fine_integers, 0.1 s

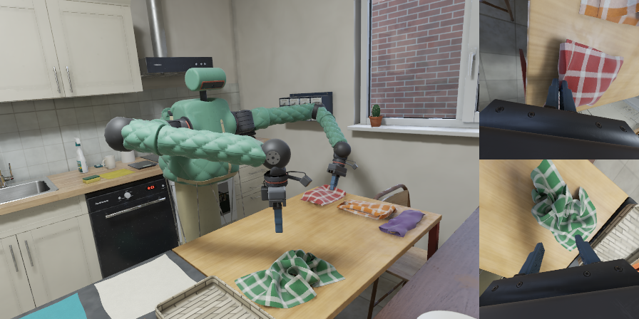R 905 -314 312, 0 0 -100, 71 -71 0, 61. L 601 395 161, 0 -42 -91, -1 -91 42, 5. Base. Camera 1498 -898 707, -77 60 -23, 63 78 -8
90511,-31374,31245,-29018,-11976,58,6064,60089,39467,16055,27072,-70,9,452,0,0,0

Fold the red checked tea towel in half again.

90498,-31368,31254,-29016,-11975,54,6064,60052,39529,16027,27067,-70,10,1452,0,-2,0
